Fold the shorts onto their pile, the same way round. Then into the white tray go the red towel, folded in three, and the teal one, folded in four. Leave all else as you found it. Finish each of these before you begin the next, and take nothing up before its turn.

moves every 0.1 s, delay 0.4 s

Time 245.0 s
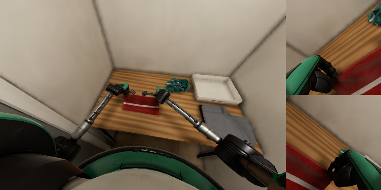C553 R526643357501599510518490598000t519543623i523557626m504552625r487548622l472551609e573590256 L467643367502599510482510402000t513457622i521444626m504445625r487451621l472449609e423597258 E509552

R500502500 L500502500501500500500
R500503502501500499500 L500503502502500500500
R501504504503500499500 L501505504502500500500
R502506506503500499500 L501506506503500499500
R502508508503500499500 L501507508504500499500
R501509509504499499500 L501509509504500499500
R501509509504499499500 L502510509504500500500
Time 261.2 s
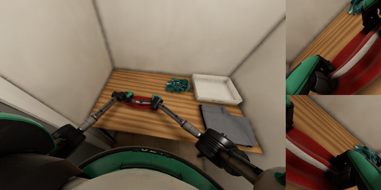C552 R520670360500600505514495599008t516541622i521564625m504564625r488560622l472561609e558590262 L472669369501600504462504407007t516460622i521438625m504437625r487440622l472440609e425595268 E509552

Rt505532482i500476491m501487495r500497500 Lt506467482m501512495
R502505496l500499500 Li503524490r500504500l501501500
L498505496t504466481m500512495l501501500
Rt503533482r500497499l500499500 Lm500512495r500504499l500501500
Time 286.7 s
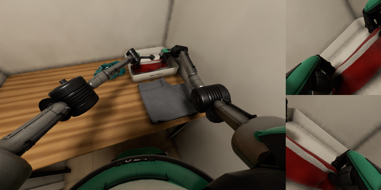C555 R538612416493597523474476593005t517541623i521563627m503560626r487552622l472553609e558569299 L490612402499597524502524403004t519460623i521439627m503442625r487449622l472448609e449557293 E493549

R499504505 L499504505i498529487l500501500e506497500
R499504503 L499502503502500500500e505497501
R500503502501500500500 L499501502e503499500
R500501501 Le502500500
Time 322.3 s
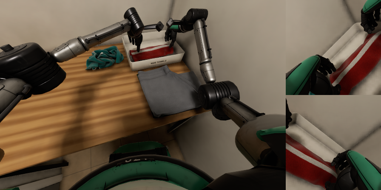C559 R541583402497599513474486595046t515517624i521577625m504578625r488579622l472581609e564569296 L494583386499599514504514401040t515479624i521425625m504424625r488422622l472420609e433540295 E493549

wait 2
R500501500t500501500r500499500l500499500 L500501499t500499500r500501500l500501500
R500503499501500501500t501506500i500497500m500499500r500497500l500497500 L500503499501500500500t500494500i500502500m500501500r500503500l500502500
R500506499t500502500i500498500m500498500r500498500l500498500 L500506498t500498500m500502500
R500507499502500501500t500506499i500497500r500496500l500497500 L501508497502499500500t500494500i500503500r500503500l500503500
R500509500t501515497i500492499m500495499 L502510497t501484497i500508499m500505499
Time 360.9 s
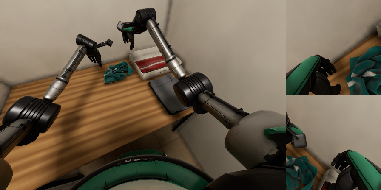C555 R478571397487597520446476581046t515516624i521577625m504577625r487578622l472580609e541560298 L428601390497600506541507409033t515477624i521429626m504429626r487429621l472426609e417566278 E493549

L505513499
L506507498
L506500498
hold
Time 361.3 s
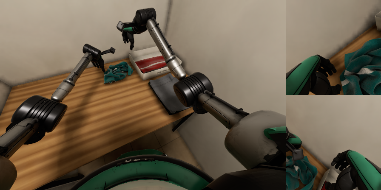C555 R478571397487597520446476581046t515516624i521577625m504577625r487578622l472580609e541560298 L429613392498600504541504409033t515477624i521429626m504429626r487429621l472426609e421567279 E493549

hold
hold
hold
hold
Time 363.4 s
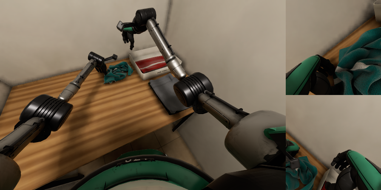C555 R478571397487597520446476581046t515516624i521577625m504577625r487578622l472580609e541560298 L429623392498600503542503409033t515477624i521429626m504429626r487429621l472426609e426568280 E493549

L509488500
L509489500
L509490500504503499500
L509490499
L509490499
L509490500i500499500
L510490500
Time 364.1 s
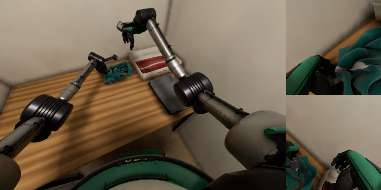C555 R478571397487597520446476581046t515516624i521577625m504577625r487578622l472580609e541560298 L429624393498600502542503409033t515477624i521429626m504429626r487429621l472426609e426568280 E493549

hold
Li501499500
L510490500
hold
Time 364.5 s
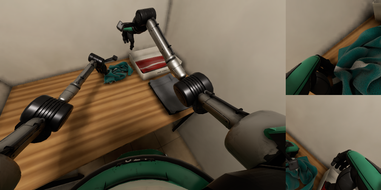C555 R478571397487597520446476581046t515516624i521577625m504577625r487578622l472580609e541560298 L429624393499600503541504409033t515477624i521430625m504429626r487429621l472426609e426568280 E493549

hold
Li500498501
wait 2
Lt500496500i499501500m500501500r500505500l500505500
Lt500490498i499505499m500503499r500507500l500507500
L510489500t501483496i499508498m500505498
Lm500505499r500503500l500504500
L511488499t501486496i500509498m500505499r500502500
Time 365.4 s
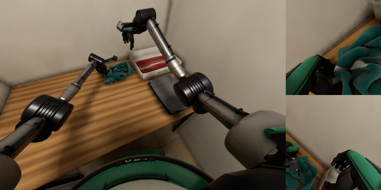C555 R478571397487597520446476581046t515516624i521577625m504577625r487578622l472580609e540560298 L428625393498600503542504409033t515478624i522430625m504429626r487429621l472426609e426568280 E493549

L512488499t501492498m500504500r500502500l500503500
Lt501490497i500508499m500505499r500503500
L511488500t501494498r500503500l500503500
L511489500t500497500i500505500m500503500r500504500l500503500
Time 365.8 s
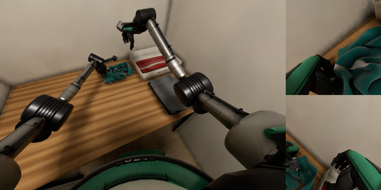C555 R478571397487597520446476581046t515516624i521577625m504577625r487578622l472580609e541560298 L428625393498600503542504409013t516463621i520436624m504434624r487435621l472433609e426568280 E493549

Lt500501501i500503500l501504500
Lt500503501i500502500m500501500r500503500
Lt500503501m500501500r500503500l500503500
Lt500503501i500501500r500501500l500501500
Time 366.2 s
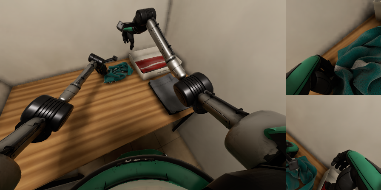C555 R478571397487597520446476581046t515516624i521577625m504577625r487578622l472580609e541560298 L428625393498600503542504409003t516457620i521440624m504439624r487439621l472436609e426568280 E493549

Lt499504502i500499501m500499501r500498500l500498500
Lt499504502i500498501r500499500l500499500
Lt500497499i500502500m500501500r500501500l500501500
Lt501487496i500507498m500504499r500503500
Lt502480492i500510496m500506498l500502500
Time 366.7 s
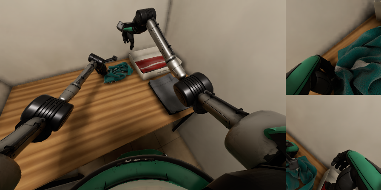C555 R478571397487597520446476581046t515516624i521577625m504577625r487578622l472580609e541560298 L428625393498600503542504409007t516462623i521441624m504440624r487442621l473440609e426568280 E493549

Lt503474487i499515494m500508497
L512489499t504472485i499517493m501509496l500501500
Lt505470483i499519492m501509496l500501500
Lt505470482i499520492m501509496r500501500l500501500
Lt505469482m500510496l500502500
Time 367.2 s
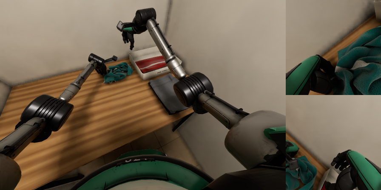C555 R478571397487597520446476581046t515516624i521577625m504577625r487578622l472580609e541560298 L428625393498600503542504409002t515459622i521442624m504441624r487444621l472441609e426568280 E493549

Lr500502500
Li498521491m500510496
Lt505468481m500511495l500501500
Li500522491
hold
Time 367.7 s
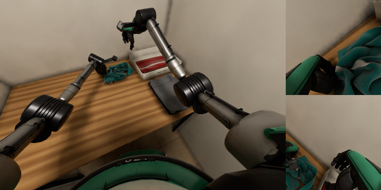C555 R478571397487597520446476581046t515516624i521577625m504577625r487578622l472580609e541560298 L428625393498600503542504409000t516457622i521441625m505442624r487445621l472443609e426568280 E493549

Lr500501500
Ll500501500
Lt503467481i492518492m502511495r500501500
hold
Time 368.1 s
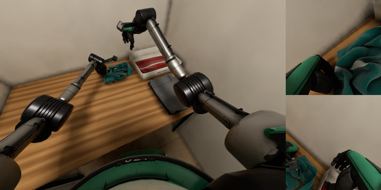C555 R478571397487597520446476581046t515516624i521577625m504577625r487578622l472580609e540560298 L428625393498600503542504409000t515457622i520441625m503443624r487447621l472445609e426568280 E493549

Lm501512495r500501500
Ll500501500
Lr500501500
Lt502466480m501513494
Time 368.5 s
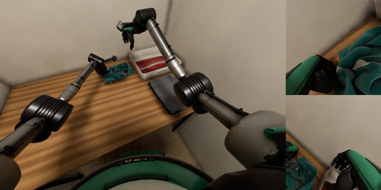C555 R478571397487597520446476581046t515516624i521577625m504577625r487578622l472580609e541560298 L428625393498600503542504409000t518457622i529445624m504443625r487447621l472446609e426568280 E493549

hold
Li490518492
Lr500501500l500501500
Lt502466480
L509488500503502499500
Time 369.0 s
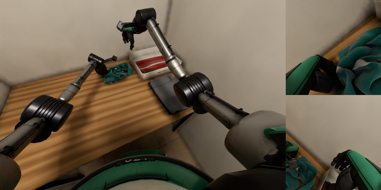C555 R478571397487597520446476581046t515516624i521577625m504577625r487578622l472580609e541560298 L428625393498600503542504409000t519457622i529445625m505443626r487449621l472447609e426568280 E493549

L510487500
L512485500503503499500i490519492
L512482499
L508479498i493522490
L504476497502502500500i499525488
L502476495t506467480
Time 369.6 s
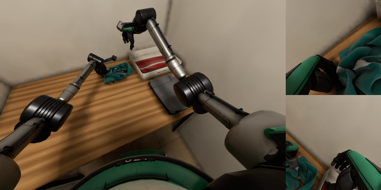C555 R478571397487597520446476581046t515516624i521577625m504577625r487578622l472580609e540560298 L428624392499600503543503410000t518456622i529445625m505444626r487450621l472448609e425568280 E493549

L500477493
L497481492502501499500
L494484490501500499500
L492487489501499500500
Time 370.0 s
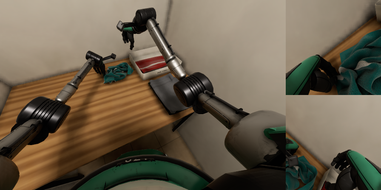C555 R478571397487597520446476581046t515516624i521577625m504577625r487578622l472580609e541560298 L427620391498600502542503409000t515455622i521441626m505445625r487450621l472448609e424569279 E493549

L491488488501498500500
L490489487501498500500
L489490486
L488494486500498500500
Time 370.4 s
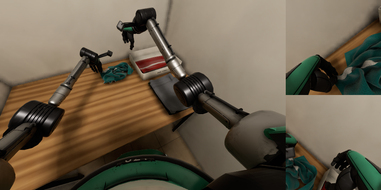C555 R478571397487597520446476581046t515516624i521577625m504577625r487578622l472580609e541560298 L424614388499600503542503409000t515455622i521441626m505445625r487450621l472448609e419570276 E493549

L490497489500498500500
L492498491500498500500
L496499494
hold
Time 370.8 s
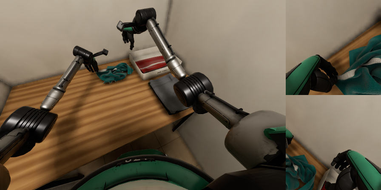C555 R478571397487597520446476581046t515516624i521577625m504577625r487578622l472580609e541560298 L420610384498600505544505410000t515455622i521441626m505445625r487450621l472448609e414572272 E493549

L500500497
hold
hold
hold
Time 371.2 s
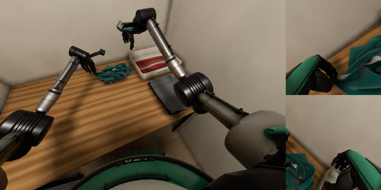C555 R478571397487597520446476581046t515516624i521577625m504577625r487578622l472580609e541560298 L417609381498600504546505411000t515455622i521441626m505445625r487450621l472448609e411573270 E493549

hold
L500501497
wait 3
L499498494501499500500
L498497490
L497495486501498501500
L497493482500497501500
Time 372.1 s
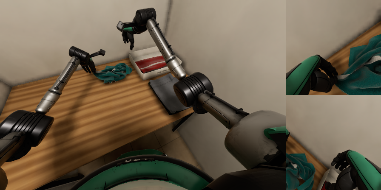C555 R478571397487597520446476581046t515516624i521577625m504577625r487578622l472580609e541560298 L417609381498600504546505411000t515455622i521441626m505445625r487450621l472448609e411573269 E493549

L497492478500496500500
L497492476501496500500
L499492475501497501500
L501493475501497501500
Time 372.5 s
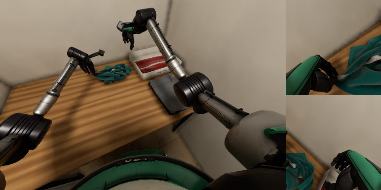C555 R478571397487597520446476581046t515516624i521577625m504577625r487578622l472580609e541560298 L416608378497600506547506412000t515455622i521441626m505445625r487450621l472448609e409574267 E493549

L502494475501496500500e497500497
L503495475500497500500
L503496476500497500500
L504497479
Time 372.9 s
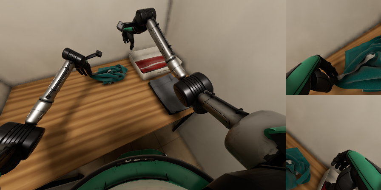C555 R478571397487597520446476581046t515516624i521577625m504577625r487578622l472580609e541560298 L415604369496600507551508414000t515455622i521441626m505445625r487450621l472448609e405577260 E493549

L504499484500498500500
L503500489
L501500494
hold
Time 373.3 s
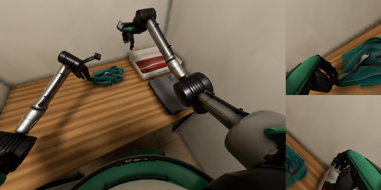C555 R478571397487597520446476581046t515516624i521577625m504577625r487578622l472580609e541560298 L417602359495600508555509417000t515455622i521441626m505445625r487450621l472448609e401578254 E493549

hold
hold
hold
B500498503
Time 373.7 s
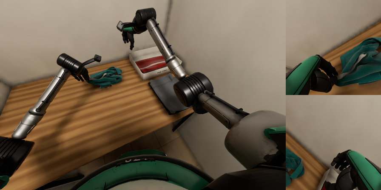C555 R478571397487597520446476581046t515516624i521577625m504577625r487578622l472580609e541560298 L418601355495600508557509418000t515455622i521441626m505445625r487450621l472448609e400579251 E493549

B500493513
B500486528
B500479543
B501472554
B501467563
L501500498 B501465570
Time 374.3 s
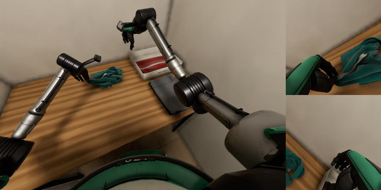C555 R478571397487597520446476581046t515516624i521577625m504577625r487578622l472580609e541560298 L418601355495600507557509418000t515455622i521441626m505445625r487450621l472448609e400579251 E493549

B501464573
B502464573
B501465569
B500469562
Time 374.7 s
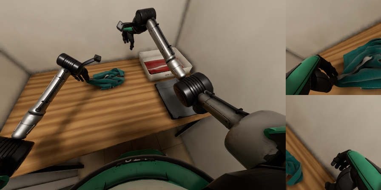C555 R478571397487597520446476581046t515516624i521577625m504577625r487578622l472580609e541560298 L418601355495600507557509418000t515455622i521442626m505445625r487450621l472448609e400579252 E493549

L500509513499500501500 B501474552
R499509511 B502480540
R497500502 L498500500 B501486526
B500494512
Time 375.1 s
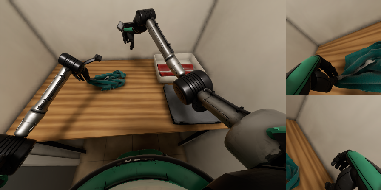C553 R478568402487597522446475580046t515516624i521577625m504577625r487578622l472580609e538558308 L417599360495599509557510418000t515455622i521442626m505445625r487450621l472448609e400579263 E493549

hold
hold
hold
hold
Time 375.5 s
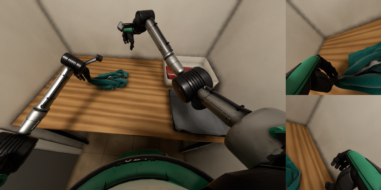C554 R477572403487597519446477581046t515516624i521577625m504577625r487578622l472580609e537556304 L417602360494600507556509418000t515455622i521442626m505445625r487450621l472448609e400579259 E493549

hold
hold
hold
hold
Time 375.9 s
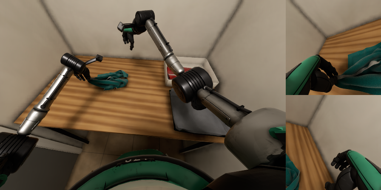C554 R478571403487597520446476581046t515516624i521577625m504577625r487578622l472580609e538556305 L417601360494600508556510418000t515455622i521442626m505445625r487450621l472448609e401579260 E493549

hold
L501494500501500501500
L501487500502500501500
L501480501503500502500
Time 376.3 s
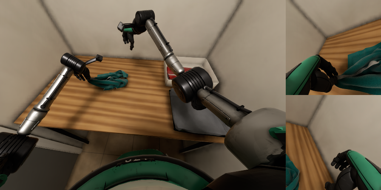C553 R478571403487597520446476581046t515516624i521577625m504577625r487578622l472580609e538556306 L417601360494600508556510418000t515455622i521442626m505445625r487450621l472448609e401579261 E493549

L502474501504500503500
L503468501504501503500
L503465501505501503500
L503463501505501504500
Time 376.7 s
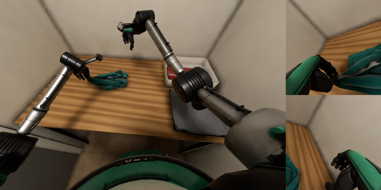C554 R478571403487597520446476581046t515516624i521577625m504577625r487578622l472580609e538556306 L417599360493599509556511418000t515455622i521442626m505445625r487450621l472448609e401579261 E493549

L503463501505501504500
L503462501506501503500
L503463501506501503500e498489510
L504463501505500503500e498487511
